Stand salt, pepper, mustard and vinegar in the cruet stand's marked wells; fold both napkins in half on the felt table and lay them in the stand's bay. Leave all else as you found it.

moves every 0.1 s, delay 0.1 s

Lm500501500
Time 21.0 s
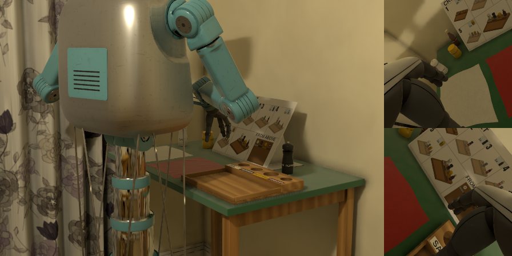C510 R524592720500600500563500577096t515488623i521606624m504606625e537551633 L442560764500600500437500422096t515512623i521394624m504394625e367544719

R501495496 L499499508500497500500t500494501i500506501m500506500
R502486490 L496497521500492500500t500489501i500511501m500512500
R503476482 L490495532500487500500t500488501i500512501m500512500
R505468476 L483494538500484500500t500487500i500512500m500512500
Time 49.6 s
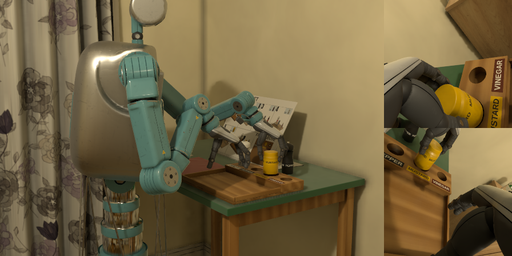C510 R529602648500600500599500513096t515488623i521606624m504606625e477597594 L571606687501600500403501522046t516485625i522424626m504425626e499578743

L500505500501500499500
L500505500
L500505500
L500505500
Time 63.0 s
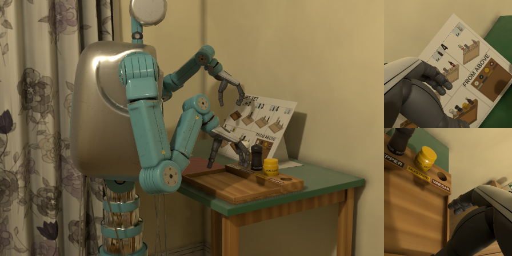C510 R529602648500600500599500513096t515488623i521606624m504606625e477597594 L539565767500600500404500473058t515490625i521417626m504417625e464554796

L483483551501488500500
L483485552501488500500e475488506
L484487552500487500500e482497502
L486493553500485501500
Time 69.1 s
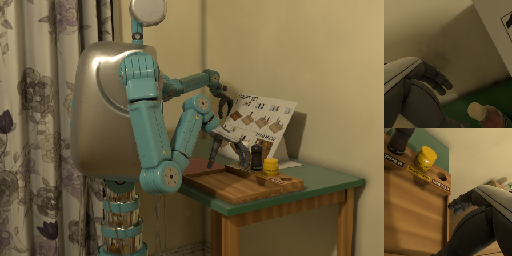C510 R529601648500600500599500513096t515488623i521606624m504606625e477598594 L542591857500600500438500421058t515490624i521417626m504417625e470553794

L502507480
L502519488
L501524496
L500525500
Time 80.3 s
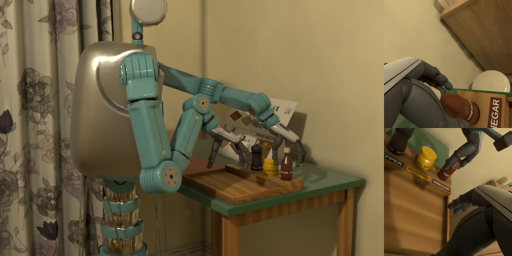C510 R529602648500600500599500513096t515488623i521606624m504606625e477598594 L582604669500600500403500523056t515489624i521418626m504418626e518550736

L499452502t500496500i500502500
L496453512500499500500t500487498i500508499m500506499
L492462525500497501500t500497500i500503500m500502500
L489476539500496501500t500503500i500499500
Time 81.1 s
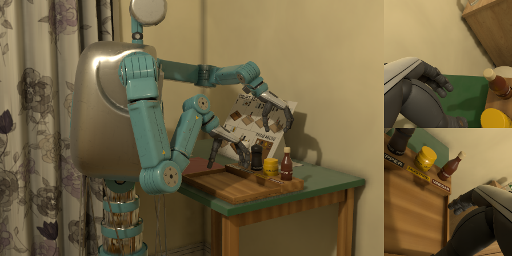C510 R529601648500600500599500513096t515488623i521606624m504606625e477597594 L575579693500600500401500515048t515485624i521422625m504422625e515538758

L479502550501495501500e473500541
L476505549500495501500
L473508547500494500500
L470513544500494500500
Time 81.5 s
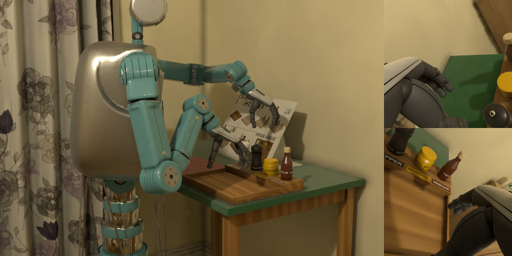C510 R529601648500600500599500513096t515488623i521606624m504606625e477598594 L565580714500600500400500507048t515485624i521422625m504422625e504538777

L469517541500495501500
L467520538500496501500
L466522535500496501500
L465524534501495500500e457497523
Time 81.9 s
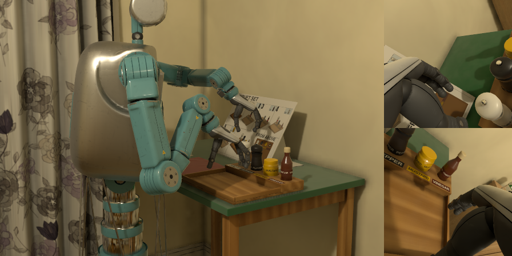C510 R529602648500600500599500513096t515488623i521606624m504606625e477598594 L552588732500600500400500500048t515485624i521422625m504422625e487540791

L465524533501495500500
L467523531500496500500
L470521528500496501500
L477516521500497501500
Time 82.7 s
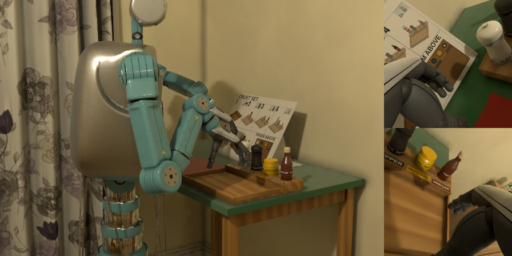C510 R529601648500600500599500513096t515488623i521606624m504606625e477597594 L532601751500600500400500491048t515485624i521422625m504422625e459536802

hold
B500500501
B497498509
B492495523
B487492538
B484490551
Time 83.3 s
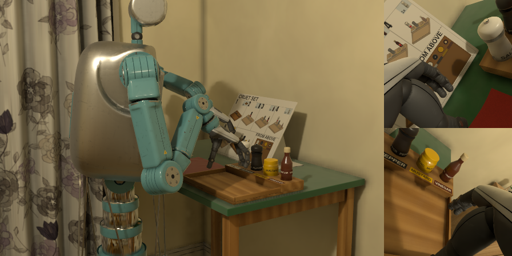C510 R528602650500600500599500517096t515488623i521606624m504606625e478598594 L528602753500600500401500488048t515485624i521422625m504422625e454537801

B481487560
B479486566
B479485568
B480486565
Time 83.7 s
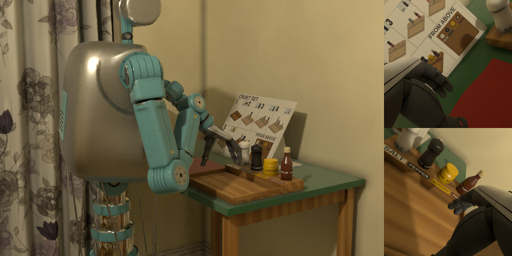C510 R522602659500600500594500534096t515488623i521606624m504606625e483598596 L504601761500600500405500470048t515485624i521422625m504422625e422537795

B481488558
B485490547
B489493534
B494496519
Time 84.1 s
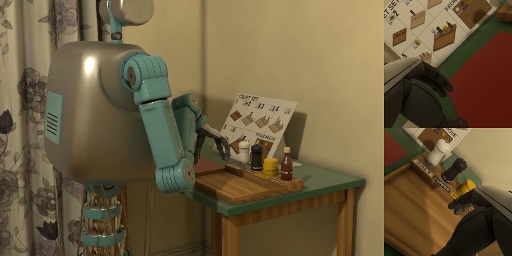C510 R515601668500600500586500550096t515488623i521606624m504606625e488597598 L478601764500600500412500453048t515485624i521422625m504422625e392536783

hold
hold
hold
hold
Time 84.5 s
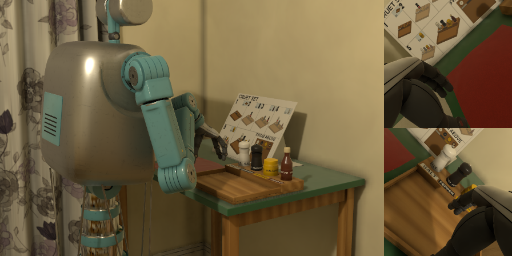C510 R514602669500600500585500553096t515488623i521606624m504606625e489598598 L474601764500600500413500450048t515485624i521422625m504422625e386537780

hold
R506500514t500505501i500495501m500495500 L499500499t500496500i500504500m500504500
R512500529500501500500t500510501i500490501m500489500 Lt500493500m500502500
R510500544t500511501i500488501m500488500 L499501500t500498500i500502500
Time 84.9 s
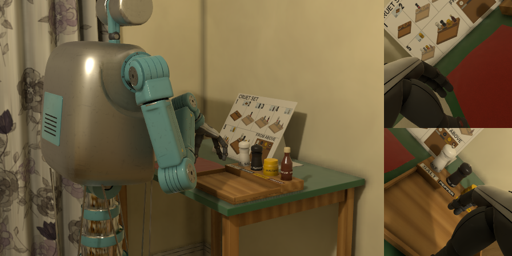C510 R514602671500600500585500553096t515489623i521604625m504605625e490598601 L474601764500600500413500450047t515484624i521423625m504422625e387536780

R503500551500501500500t500513500i500488500m500488500 Lt500496500i500503500m500502500
R490499553t500512500i500489500m500488500 Lt500501500i500501500
R479499552501501499500t500512500i500489500m500488500e494493545
R472499550501502499500t500513500i500489500m500488500e501488541 Li500499500
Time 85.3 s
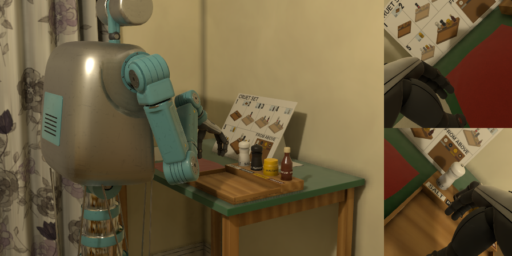C510 R516602691499600499586501552069t515505624i521588626m504589625e491596620 L474602764500600500413500450039t515480624i521427625m504425625e386537780

R470500547t500506500i500493500e510483538
R471500544t500509499i500494499m500497499e513480536
R473500540501501501500t500499500i500498500m500498500e512479534
R480500530t500503500i500497500m500496500e509482527
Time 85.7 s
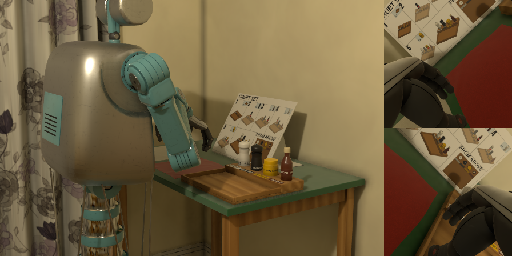C510 R504601712501600499586500550046t515516624i521577625m504578625e494589637 L474601764500600500413500450040t515481624i521426625m504426625e386536780

R487500519t501510499i500493499m500496500e506487517
R494500509t502526494i500483496m500492498e504493508
Rt500501500i500499500m500499500
R500500500500500500500t499491502i500506502
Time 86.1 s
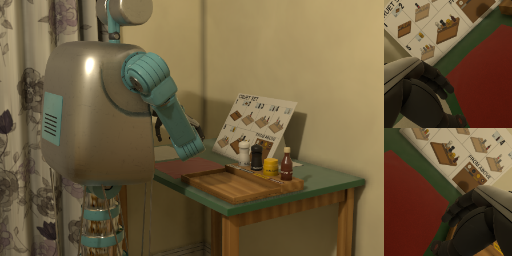C510 R497601721500600500587500549027t516528623i521568624m504573625e497583646 L474601764500600500413500450040t515481624i521426625m504426625e386536780

Ri500509502m500503501
R501502500 L501501501
R505510503t500498500e506499497 L505510503
R511520506e514496496 L510520506
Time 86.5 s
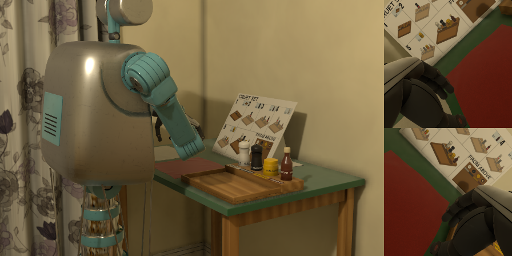C510 R498602721500600500587500549039t515520625i521574625m504574625e497583646 L474602764500600500413500450040t515481624i521426625m504426625e386537780

R516528510e521492497 L516529509
R519534512500499500500e524488498 L518534511
R519534511e521487499 L517534511
R516531508e517488500 L515530509500499500500
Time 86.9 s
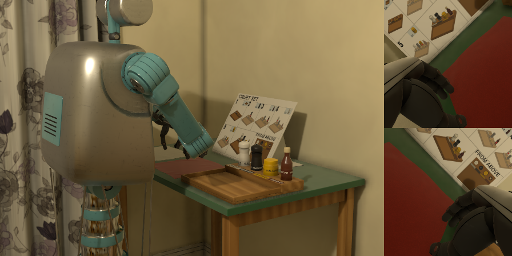C510 R504613725500600500587500550040t515519625i521574625m504574625e504580645 L480613767499600500413499450040t515481624i521426625m504426625e393542780

R509526505e511491501 L509526505
R504522503e507494501 L504522502
R501515501e505496501 L500516501
R500510500e503497500 L500510501
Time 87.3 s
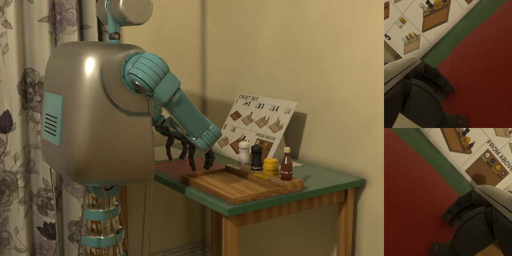C510 R508625728500600500587500550040t515519625i521574625m504574625e510576645 L484625770499600500414499450040t515481624i521426625m504426625e398548780

Re502498500 L500505500
R500505499
Lm501498500
Lt500499500
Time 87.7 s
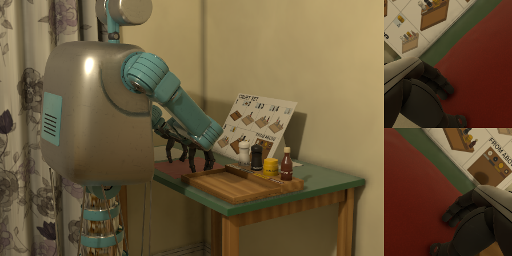C510 R508626728500600500587500550040t515519624i521574625m504574625e511575646 L484626770500600500414500450040t515481624i521427625m504427625e399549779

Rt501501500 Lm500498501
Ri500501500 Li500498501m500499501
hold
Li501498501
Rt501503500i500498500m500498500 Lt500497500i501502500m500502500
Rt501505500i500496500m500496500 Lt500495500i500505500m500505500
R500504500499500501500e502497501 Li500505500
Ri500495500m500496500 L499504499t500495500i500506500m500505500
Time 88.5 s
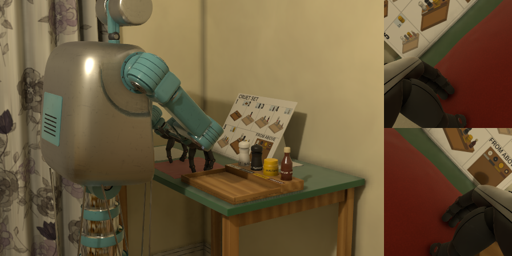C510 R508626728500600500586500550039t515519624i521574625m504573625e511575646 L484626770501600500414501450038t515480624i521428626m504427625e399549779

Rt500505500m500496500 Lt500496500i500501500m500505500
Rt500505500i500495500m500496500 Lt500496500m500505500
Rt500505500m500496500 Lt500496500m500505500
Rt500505500i500494500m500496500 Lt500495500m500505500
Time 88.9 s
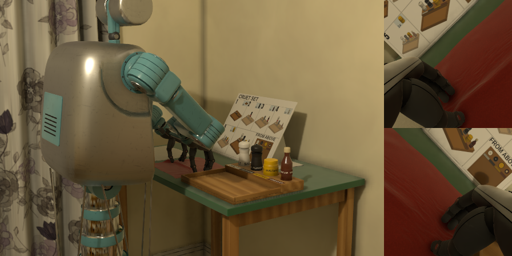C510 R508626728500600500587500550031t515523625i521571626m504568625e512574646 L485626770501600500414501450029t515475624i521428626m504434625e399549779

Rt500506500i500494500m500496501 Lt500495500m500505500
Ri500498499m500496500 Lt500495500m500505500
Rt500506500i500499499m500495500 Lt500494500m500505500
Rt500506500m500494500 Lt500493500m500505500
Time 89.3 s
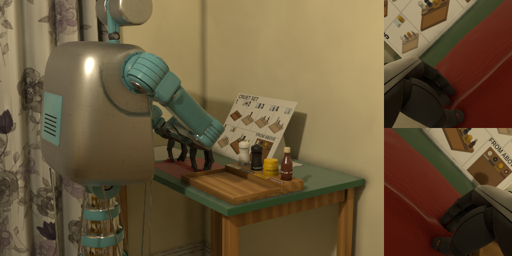C510 R509626728500600500587500550023t515528625i521569626m504563626e512573646 L484626770500600500414500450024t515473625i521428626m504440625e399549779

Rt500505500m500495500 L499505500500500500500t500493500m500505500
Rt500506500m500495500 Lt500492499m500505500
Rt500502499i500501500m500494499 Lt501490499m500505500
Rm500494500 L500505502t501490499m500505500
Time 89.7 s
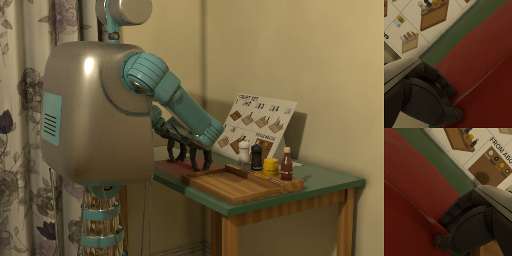C510 R508626728499600500586501550016t515532625i521569625m504557626e512573646 L484626769500600500414500450017t514470626i521429626m504446626e399549779

Rm500495500 Lt501490499m500506500
Rm500495500 Lt501489499
Rt500501500m500495500 Lt501488498
Rt501503499i500499500m500499499 Lt501488498
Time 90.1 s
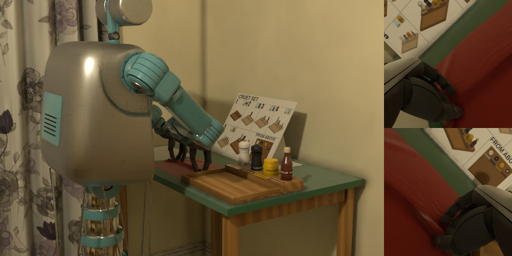C510 R508626728499600500586501550013t515532625i521569625m504551625e512574646 L484626769500600500414500450010t514465626i521429626m504452626e399549779

Rt501510497i500495499m500499498 Lt501491498i500502500m500502499
Rt502515496i500491499m500497498 Lt501488496i500506499m500504498
Rt502515495i500490498m500496498 Lt502482494i500510498m500506497
Lt502478492i500510497m500507496
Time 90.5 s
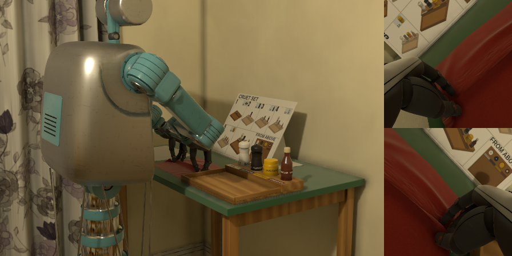C510 R508626728499600500587501550005t516538623i521566625m504549624e512574646 L484626770500600500414500450006t515463626i521432626m504452626e399549779

Rt500510496m501496498 Lm501507496
hold
Rt499509497
hold
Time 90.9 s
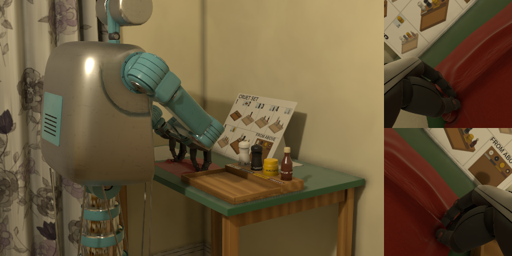C510 R508626728499600500586501550000t518541622i521560623m505549624e512574646 L484626770500600500414500450000t519455624i521440623m504453625e399549779

hold
R503490501500497500500m500495498e511489501 L501491502500503501500
R506476503500493500500e520480501 L504477503500507501500
R510464505500491500500i500498499m500494498e520478501 L510464507500508500500
R513459507500491500500e517479501 L513459508500508500500
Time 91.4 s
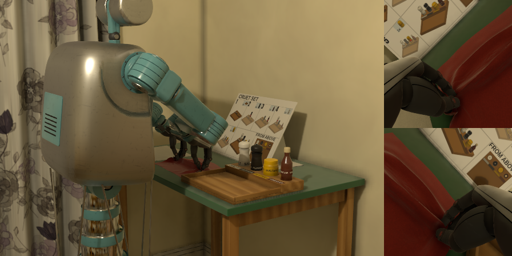C510 R509622729499600500584500554000t518542622i521560623m505550625e516569647 L485622770500600500411500454000t519453623i521439623m505453625e398547780

R515458509500492500500t499509497e516478503 L516457510500509500500
R517459510500492500500 L517458510500509500500
R517460510499491500500 L516460510500509500500
R515463510500491500500i500496499m500494497 L515463509500508500500
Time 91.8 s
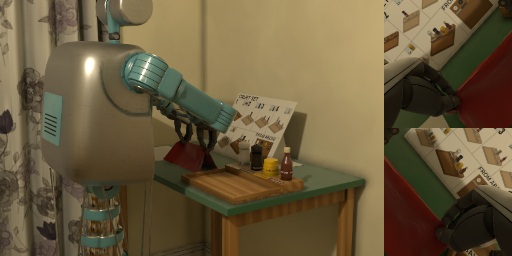C510 R515604732500600500577500564000t518542622i521561623m504550625e523560647 L492604774500600500406500466000t520452623i521438624m505454625e399539782

R512472507500492500500 L512471507500508500500
R509481505500492500500 L509480505500508500500
R504490502 L504490503
L501497501
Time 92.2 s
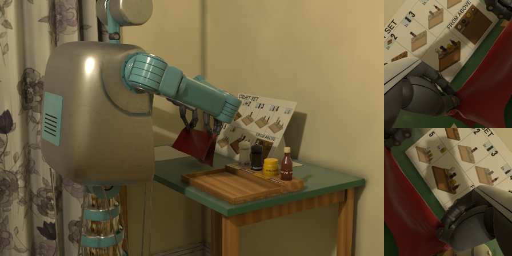C510 R521592735500600499568501574000t518543622i521561623m504549625e526553648 L497592777500600500403500477000t520452623i521437624m505455625e401535783

L500500500500500500500
hold
hold
hold
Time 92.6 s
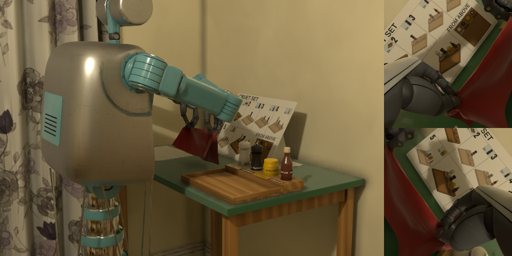C510 R521591735500600499567501574000t518543622i521561623m504549625e527553648 L497591777500600500402500479000t520452623i521437624m505455625e402535783

R496513498 L495514498
R491526495 L490526495
R482529489e497515492 L481529489
R474524485 L475525485
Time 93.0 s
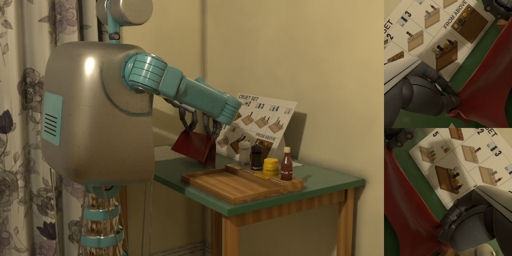C510 R519596735500600499567501574000t518543622i521561623m504549625e526556647 L495596776500600500402500479000t520452623i521437624m505455625e400536783

R470521482 L470522482
R469521481 L469521481
R469522481 L469521481
R470523482 L470522482
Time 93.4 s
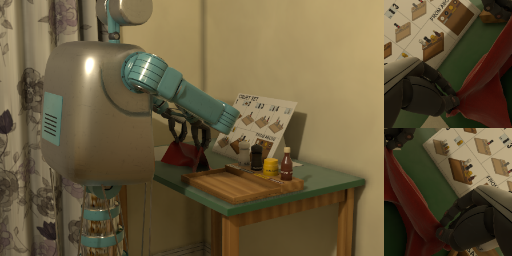C510 R507606728500600500567500574000t518543622i521561623m504549625e523563643 L483606769500600500402500479000t520452623i521437624m505455625e391538781

R470523482e491515494 L470523482
R470523482e491514495 L470523482
R470522483 L471523483
R472522484 L472522484
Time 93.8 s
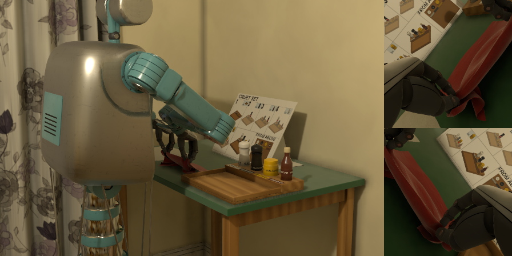C510 R494615720500600500567500574000t518543622i521561623m504549625e519570641 L470616761500600500402500479000t520451623i521437624m505455624e383538779

R478518487 L477518487
R484512490 L484512490
R492506495 L492506495
hold
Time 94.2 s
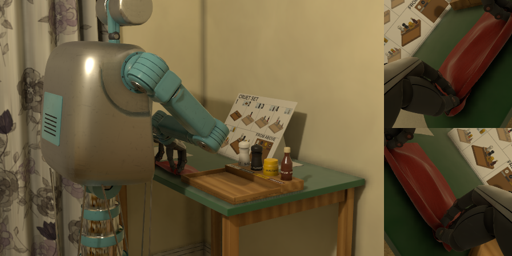C510 R484623714500600500567500574000t518543622i521561623m504549625e515576639 L461623756500600500402500479000t520451623i521437624m505455624e379539777

hold
R500500500
hold
hold
R505488503 L505489503
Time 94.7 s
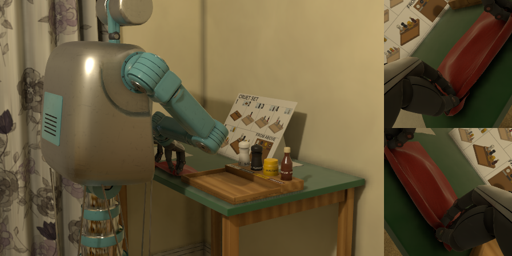C510 R484623714500600499567501574000t518543622i521561623m504549625e514576639 L460624755500600500402500479000t520451623i521437624m505455624e378539777

R510476506e510488506 L510476506
R514465508e513482508 L514465508
R516459509 L516459509
R517456510 L517456510
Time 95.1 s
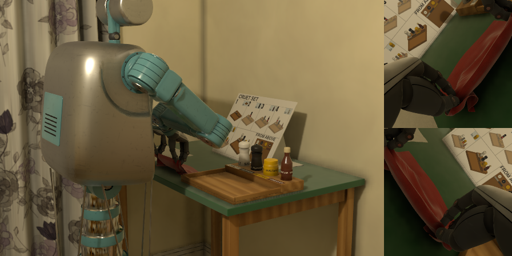C510 R488612717500600500567501574000t518543622i521561623m504549625e518572641 L464612758500600500402500479000t520451623i521437624m505455624e378536777

R518456510 L517456510
R520457508 L519457508
R522459504e515477504 L522459504
R527465495 L528465495e527499509
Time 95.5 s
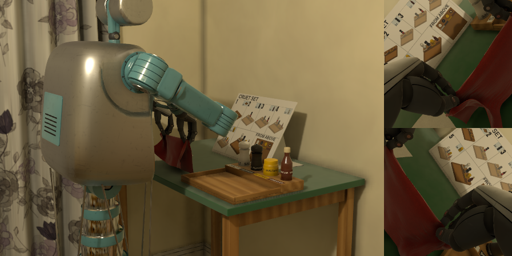C510 R496594720499600499567501574000t518543622i521561623m504549625e522564644 L472594762500600500402500479000t520451623i521437624m505455624e379532778

R533472485e525478482 L532472485
R536482476e528479470 L535481477
R536489471e526485463 L536488471
R536492469 L536492469
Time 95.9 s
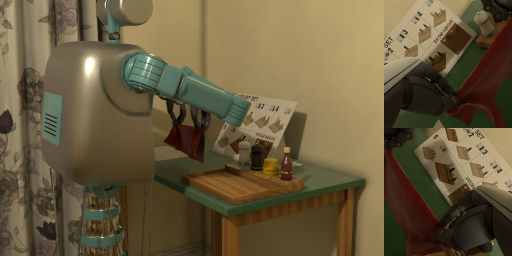C510 R510583713500600500567500574000t518543622i521561623m504549625e532554637 L486583754500600500402500479000t520451623i521437624m505455624e394533782

R536494468 L536494468
R536496468 L537495468
R536497468 L536496468
R537498468500499500500 L536498468e552503487
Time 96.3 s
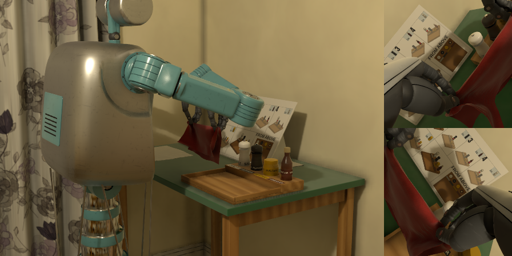C510 R525581699500600500567500574000t518543622i521561623m504549625e539552619 L501581740500600500402500479000t520451623i521437624m505455624e417537782

R537500468 L536500468
R536502468 L536502468
R536504468 L535504468
R536505469 L535505468
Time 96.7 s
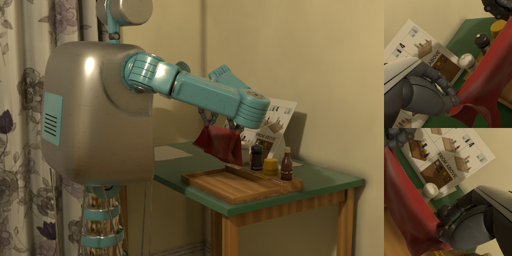C510 R541581685500600500566500575000t518543622i521561623m504549625e541550599 L517581726500600500402500479000t520451623i521437624m505455624e438539775

R536506469 L536506469e539503473
R536506469 L535507469e536501472
R533507470 L533506471
R526505477 L526504477500499499500
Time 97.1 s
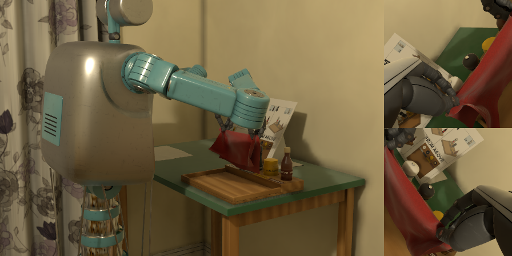C510 R556583672500600500566500575000t518543622i521561623m504549625e538547583 L531584713499600500402499479000t520451623i521437624m505455624e455541763

R518503484 L518503485
R509501492 L509502493
hold
hold
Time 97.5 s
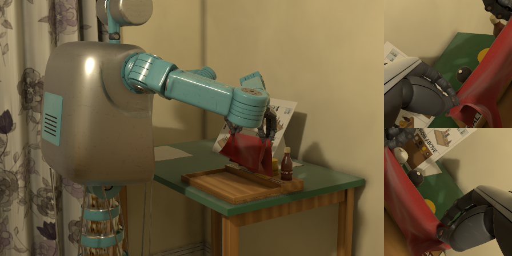C510 R562585666500600500566500575000t518543622i521561623m504549625e536545575 L538585707500600500403500478000t520451623i521437624m505455624e463541755

hold
hold
hold
hold
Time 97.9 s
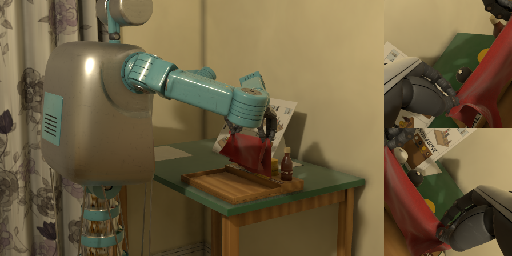C510 R562585666500600500566500575000t518543622i521561623m504549625e536545575 L538585707500600500403500478000t520451623i521437624m505455624e463542755

R502514501 L501513501
R502527501 L501527501
R495534497 L495534496
R485532491 L486531491e494516500
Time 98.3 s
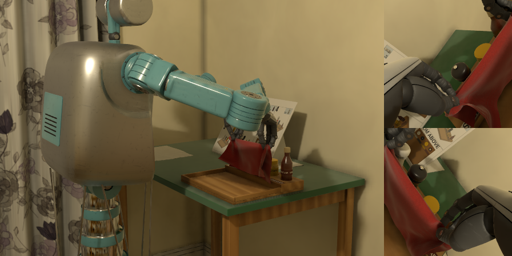C510 R563592666500600500566501575000t518543622i521561623m504549625e536547576 L538592707500600500403500478000t520451623i521437624m505455624e462545754

R476527485500500500500 L476527486e492514501
R471523483 L471523483
R470523482 L470523482
R471524482 L471525483
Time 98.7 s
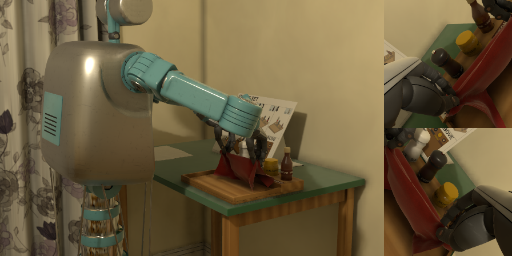C510 R552603660500600500566500575000t518543622i521561623m504549625e531550570 L528603701500600500403500478000t520451623i521437624m505455624e459551754

R472524483 L472525483
R472525483 L472525483e494517496
R472525483 L472525482e494516495
R473524483 L473524483
